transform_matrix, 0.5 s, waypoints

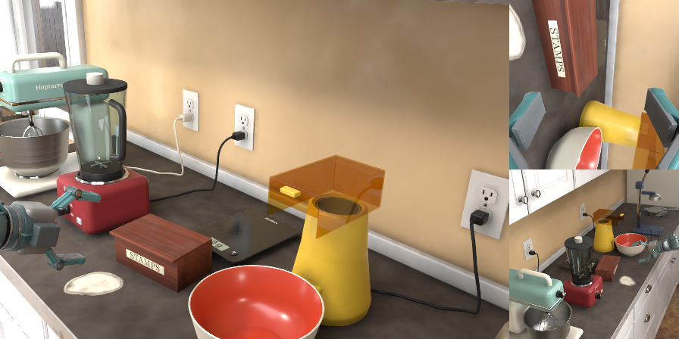R 674 427 157, 92 15 -37, 37 6 93, 96. Camera 340 -292 555, 67 66 -35, 71 -70 4
matrix: -0.163 0.365 0.917 0.674 0.987 0.061 0.151 0.427 0.000 0.929 -0.370 0.157; gripper: 0.096

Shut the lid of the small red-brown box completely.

done
